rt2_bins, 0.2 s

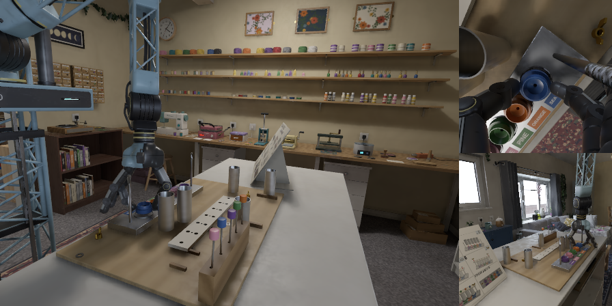R 540 110 67, 11 -14 -99, -81 -59 -1, 42, tips 0 -34 176, 30 98 175, 0 31 178, -30 98 176. Base. Camera 1042 -391 369, -42 88 -21, 90 44 5

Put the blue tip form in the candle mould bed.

0 127 127 124 128 128 128 210 128 128 128 128 128 128 128 128 128 128 128 128 128 128 128
